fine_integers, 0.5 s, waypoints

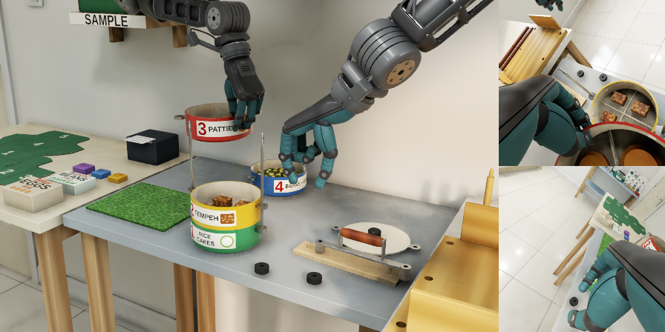R -98 -261 1001, 0 0 -100, 0 100 0, 16, tips 15 25 124, 15 69 126, 6 43 74, -10 41 66. L 128 12 1000, 14 20 -97, 45 86 24, 0, tips 16 -39 124, 23 -51 125, 6 -51 125, -10 -43 56. Base. Camera -814 -603 1294, 80 50 -33, 53 -85 0
-9832,-26143,100097,-73,31401,-51,1635,1493,2489,12403,1489,6935,12569,606,4312,7410,-1019,4058,6597,12771,1183,99954,7268,29401,3488,0,1580,-3915,12363,2343,-5139,12464,581,-5071,12451,-1011,-4336,5562,0,0,0

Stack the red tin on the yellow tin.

-9882,-26138,100101,-76,31405,-47,1614,1485,2501,12403,1465,6893,12565,571,4316,7434,-1018,4058,6606,7094,-2025,101976,15326,25348,2960,0,2074,-7603,10263,1915,-3476,11616,432,-3185,11202,-1009,-4339,5555,-1,-5,0
